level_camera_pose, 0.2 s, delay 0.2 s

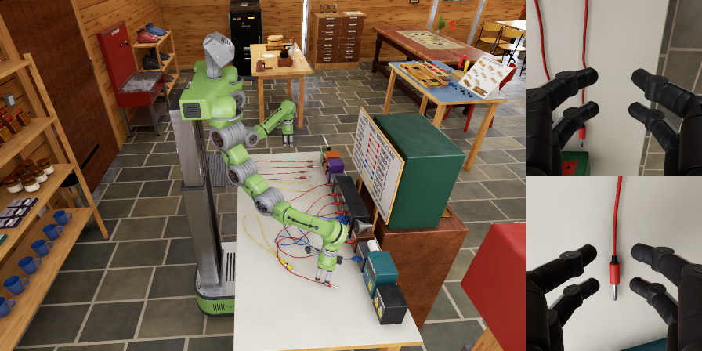R 213 1066 810, -7 100 2, 33 0 94, 30, tips 18 -23 146, 18 23 146, -18 23 146, -18 -23 146. L 128 1015 1782, 0 100 0, -5 0 100, 30, tips 18 23 147, 18 -23 147, -18 -23 147, -18 23 147. Base. Camera 1918, -1 57 82, 100 3 0
R553767452493600502533500594030t500500500i500500500m500500500r500500500 L532754695500600500495500600030t500500500i500500500m500500500r500500500 B500500500

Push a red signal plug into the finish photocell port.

R553768452493600502533500594026t500503500i500497500m500497500r500503500 Lt500500501
